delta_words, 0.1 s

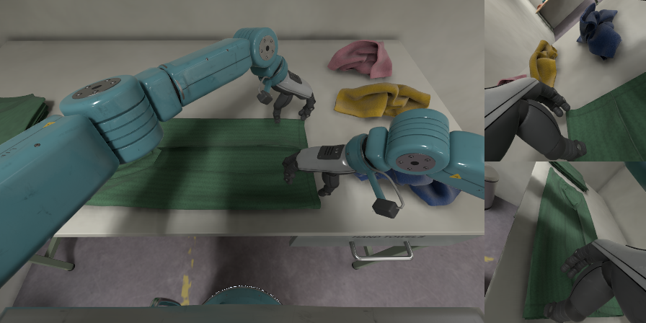R 139 437 222, 2 100 -1, -87 2 49, 56, tips 15 12 124, 21 82 125, 4 82 125. L 128 437 422, 0 100 0, -97 0 -24, 55, tips 15 -12 125, 21 -82 126, 4 -83 126. Base. Head 0 57. Camera 1291, 0 84 54, 100 0 0

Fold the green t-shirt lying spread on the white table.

R right 2 down 2 near 2 ccw 4 tipleft 1 open 1t500500500i500500500m500500500 L right 9 down 3 away 5 tipaway 1 cw 3 open 1t500500500i500500500m500500500 B500500500
